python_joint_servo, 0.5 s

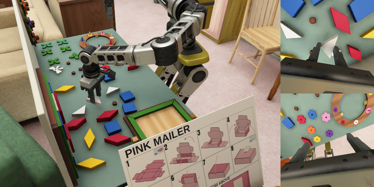R joints 101 51 -81 120 -75 102 -109, 360 -180 251, 0 0 -100, 0 -100 0, 110. L joints 88 49 -100 83 -90 78 -5, 507 292 76, 1 0 -100, 64 77 1, 38. Torso joints 402. Base. Camera 516 1053 731, -20 -73 -65, -96 26 0
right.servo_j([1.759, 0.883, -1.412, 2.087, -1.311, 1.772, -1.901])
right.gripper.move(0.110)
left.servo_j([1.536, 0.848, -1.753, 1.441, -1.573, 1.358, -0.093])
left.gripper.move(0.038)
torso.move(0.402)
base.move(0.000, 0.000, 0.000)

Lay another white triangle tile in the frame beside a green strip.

right.servo_j([1.761, 0.882, -1.411, 2.086, -1.310, 1.774, -1.900])
left.servo_j([1.577, 1.208, -1.807, 1.698, -1.603, 1.342, -0.482])
left.gripper.move(0.001)
torso.move(0.401)
